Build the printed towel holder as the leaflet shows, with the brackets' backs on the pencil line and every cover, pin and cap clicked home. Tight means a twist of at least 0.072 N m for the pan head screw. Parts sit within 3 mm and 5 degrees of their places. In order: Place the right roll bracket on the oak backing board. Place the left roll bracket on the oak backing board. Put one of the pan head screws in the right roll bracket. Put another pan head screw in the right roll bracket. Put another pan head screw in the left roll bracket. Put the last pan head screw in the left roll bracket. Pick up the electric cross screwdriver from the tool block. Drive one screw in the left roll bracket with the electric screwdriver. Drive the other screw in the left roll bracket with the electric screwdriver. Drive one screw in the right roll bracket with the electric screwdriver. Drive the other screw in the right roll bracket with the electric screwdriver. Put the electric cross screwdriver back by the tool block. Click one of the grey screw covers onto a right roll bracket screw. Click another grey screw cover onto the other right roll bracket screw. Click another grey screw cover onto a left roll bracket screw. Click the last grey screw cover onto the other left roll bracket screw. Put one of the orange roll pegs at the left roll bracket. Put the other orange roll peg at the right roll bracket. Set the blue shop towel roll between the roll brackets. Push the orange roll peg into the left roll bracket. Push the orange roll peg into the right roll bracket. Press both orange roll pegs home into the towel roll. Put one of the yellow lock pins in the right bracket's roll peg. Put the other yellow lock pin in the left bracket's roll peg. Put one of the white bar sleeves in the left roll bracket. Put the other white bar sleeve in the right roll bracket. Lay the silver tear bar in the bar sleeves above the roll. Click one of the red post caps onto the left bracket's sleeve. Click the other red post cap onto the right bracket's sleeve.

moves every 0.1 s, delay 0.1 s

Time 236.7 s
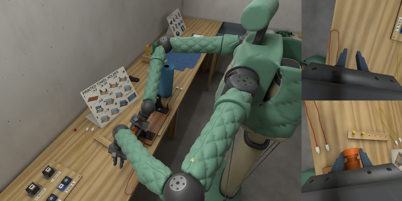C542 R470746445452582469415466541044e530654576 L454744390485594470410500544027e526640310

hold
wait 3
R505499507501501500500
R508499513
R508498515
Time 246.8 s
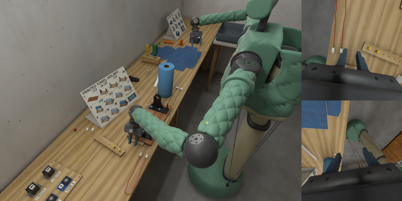C542 R611708677508586449599486490066e731641688 L472743426485594469410500543027e543641345

R508507540496518502500
R508507538496517502500
R505505525497511502500
R502501508
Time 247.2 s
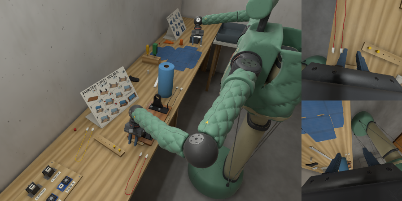C542 R614712691493583444594487469066e737642686 L472743426485594469410500543027e543641345

hold
R500498498501500500500
R501499501500501500500
R503503516499508501500
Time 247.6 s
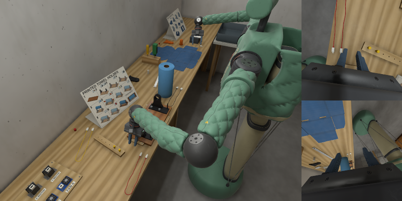C542 R614712692492583444594488469066e737642686 L472743426485594469410500543027e543641346

R506507532497515502500
R507509542496518503500e504504497
R506510543496519504500e502505498
R505510543497519504500
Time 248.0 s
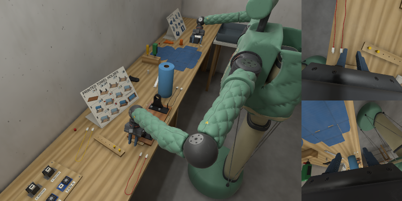C542 R616716708476579444584489448066e740644684 L472743426485594469410500543027e543641345

R504511543497519504500
R504512543497519504500
R503511543498519505500
R502511542498518505500
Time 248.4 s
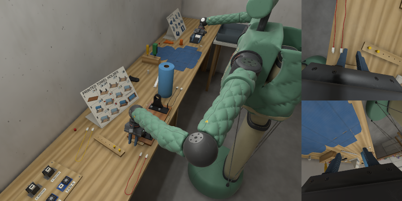C542 R617721726456574449568490427066e740644684 L472743426485594469410500543027e543640346

R502512544498519505500
R501513544499519505500e490501505
R500514543499519505500
R499513544500520506500
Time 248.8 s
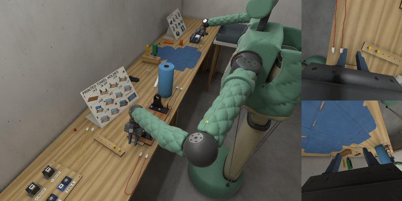C542 R618727745439569461547492412066e738644685 L472743426485594469410500543027e543641346

R498513544500520505500
R497515544500519505500
R495516544501519505500
R495517543501519505500
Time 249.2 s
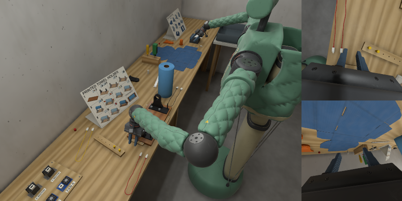C542 R617734765426564480521494402066e731643689 L472743426485594469410500543027e543641346

R494517543501519506500
R492517543502519506500
R491519542502520505500e462499514
R489520540502520505500e458502514
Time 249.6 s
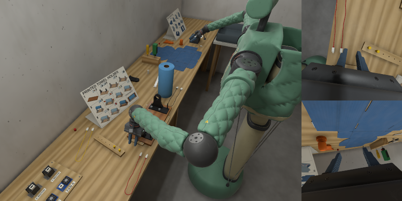C542 R614743783419558502494496400066e719642694 L472743426485594469410500543027e543640346

R487520539503519505500
R485520536503519504500
R483519532503518504500
R484517526503515504500
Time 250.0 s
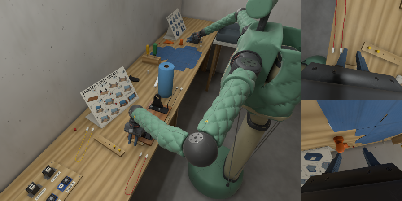C542 R608751800419552526469498405066e704647698 L472743426485594469410500543027e543640346

R486515520503512503500
R490510513502509502500
R493506507501507501500
R497502502
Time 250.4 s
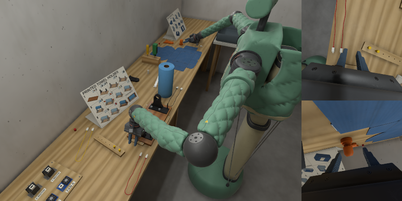C542 R604757807422549538456500410066e697652698 L472743426485594469410500543027e544640345

R499499499
R500497499
hold
hold
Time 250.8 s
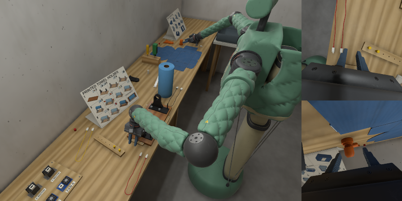C542 R603757807422549539455500411066e696653699 L472743426485594469410500543027e544640345

hold
R500497497
hold
R501497497
hold
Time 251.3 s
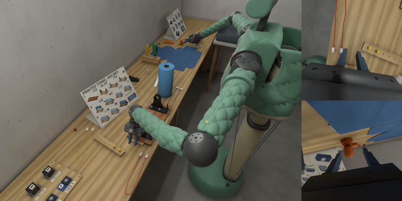C542 R603757807422549539455500411066e697653698 L472743426485594469410500543027e544640345

hold
hold
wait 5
R498504505
R495512512501500501500
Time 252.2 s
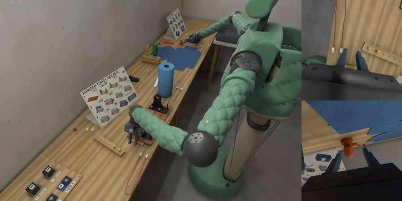C542 R603757807422549539455500411066e696653699 L472743426485594469410500543027e544640345

R490516513
R488514512
R487511509
R487509506
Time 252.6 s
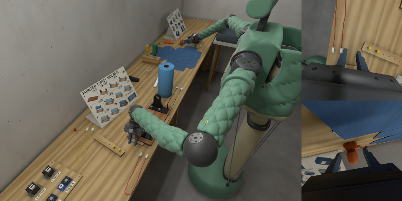C542 R599764813422548539455500411066e683662699 L472743426485594469410500543027e543640345

R489507504
R491504503
R496502501
hold
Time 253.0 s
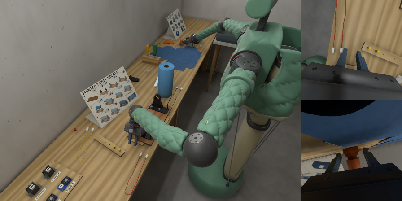C542 R594768815422548539455500411066e676667698 L472743426485594469410500543027e544640345

hold
hold
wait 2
R501496498
hold
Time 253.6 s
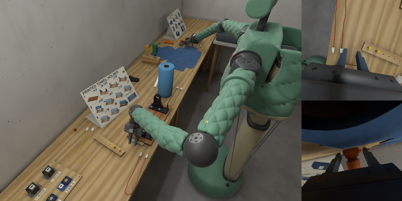C542 R594768815422548539455500411066e676667698 L472743426485594469410500543027e544640345

R501497499
hold
hold
hold
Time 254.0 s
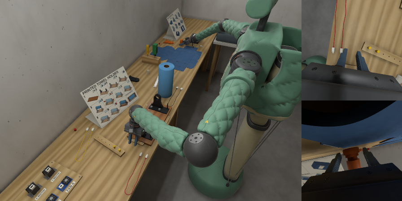C542 R594768815422548539455500411066e676667698 L472743426485594469410500543027e544640345

R501497498500500500460
R501497498500500500460
R501497498500500500460
R501497498500500500460
R501497499500500500490
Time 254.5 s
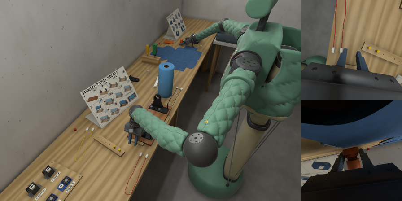C542 R594768815422548539455500411045e676667698 L472743426485594469410500543027e544640345

R501497499500501500490
R500498498501501500490
R501497498501500500500
hold
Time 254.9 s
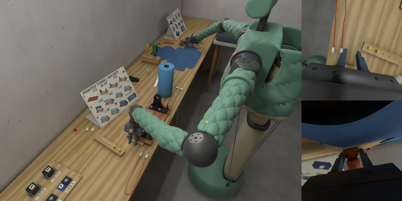C542 R594768815422548540454500411044e677667698 L472743426485594469410500543027e544640345

hold
hold
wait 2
R500486497
R499475492499499499500
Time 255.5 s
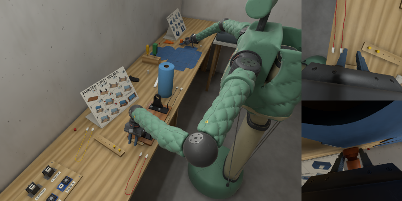C542 R594767815422548540455500411044e678666698 L472743426485594469410500543027e544640345

R496471477497495495500e520470505
R491474461496490491500e525469503
R490477452496488489500e524472503
R490480449496487489500e519473501
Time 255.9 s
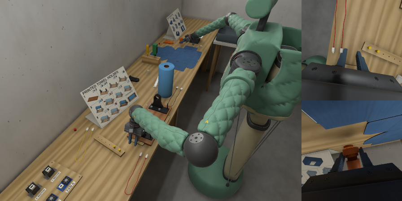C542 R591756802424558529464501407044e691651699 L472743426485594469410500543027e544640345

R491482448496487489500e516475500
R492483447496487488500e516480499
R494485447497487487500e517484497
R496486446498487487500e515490498
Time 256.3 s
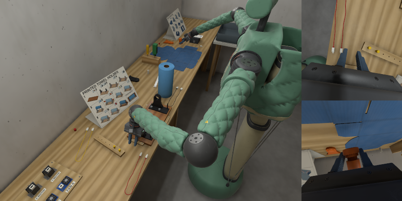C542 R587750781431571513482501402044e702642698 L472743426485594469410500543027e544640345

R497486445498486487500e514493497
R498486443498486487500e514497496
R498487441499486486500e511499497
R499488441500486486500
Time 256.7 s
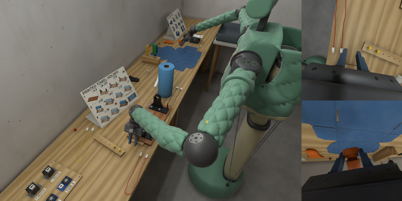C542 R586745757444583500502501400044e711640696 L472743426485594469410500543027e544641345

R499489441501486486500
R501490441501486486500
R501491440502486485500
R502492441503486486500
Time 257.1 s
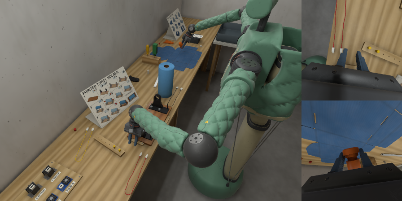C542 R585741734462592493521501402044e715639695 L472743426485594469410500543027e544641345

R502491440504486486500
R503492442504486486500
R503493442504486486500
R503494442505486487500
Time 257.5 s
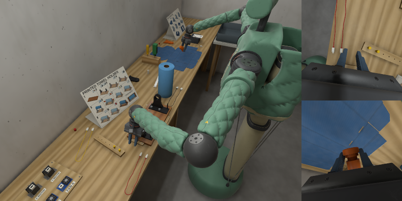C542 R586738709482598493541501409044e713639696 L472743426485594469410500543027e544641345

R502494443506487488500
R502495444506487488500
R503495443507486488500
R503495444508486489500
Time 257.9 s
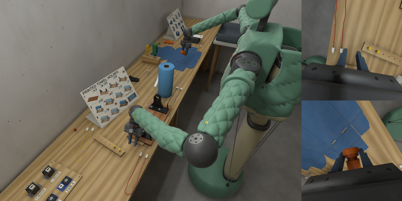C542 R586737686500600501558501419044e705637698 L472743426485594469410500543027e544641345

R502495445508487489500e458492508
R502496444509487489500e449491508
R501496446509487490500e446490507
R501497446509486491500
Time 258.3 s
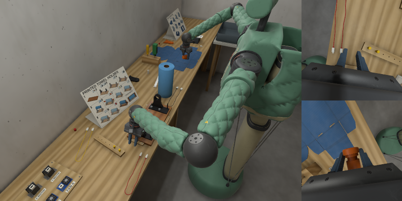C542 R587735663513598515573501431044e688634701 L472743426485594469410500543027e543640346

R500496445510486491500
R500496445511487492500
R499497446511487492500e418494494
R498498446510487493500e415496489
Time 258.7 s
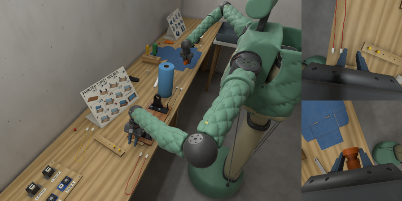C542 R586734640520592534585501447044e659632700 L472743425485594469410500543027e544640345

R497498445508490495500e416500483
R497499444505494497500e422505480 Le494500503
R497500445503497498500
R495500447
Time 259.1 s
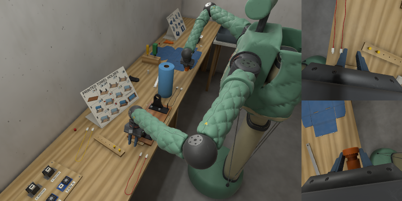C542 R584734617521587544590501456044e627633693 L471743425485594470410500543027e544640345

R495503446e434506471
R493502446e434504466
R491502445e437509464
R489503444e442516462
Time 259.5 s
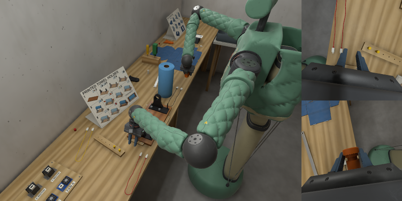C542 R580735594521587545590501457044e601637680 L472743425485594469410500543027e544640345

R486503445e445517459
R484504446e449518458
R480505449e454516458
R476507451e457517455
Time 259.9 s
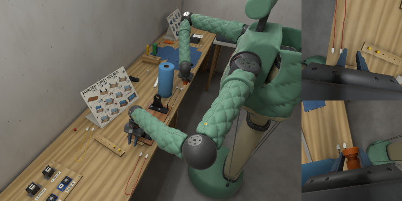C542 R573738571521587544590500457044e579644662 L472743425485594469410500543027e544640345

R469507455e461512456
R463508460
R466505470
R481503485
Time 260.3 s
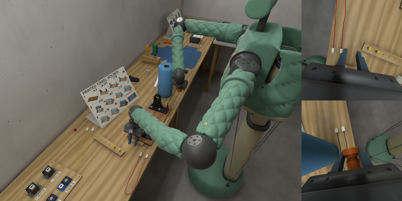C542 R558741554522587544590500456044e565648646 L472744425485594470410500543027e544640345

R495500497
hold
hold
hold
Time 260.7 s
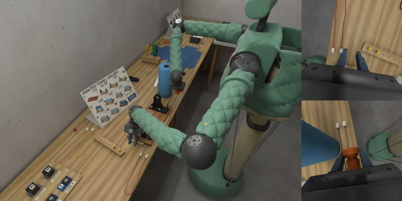C542 R557741553521587544590500457044e564648645 L472743426485594469410500543027e544640345

hold
R500500501
R500500502
R501500502
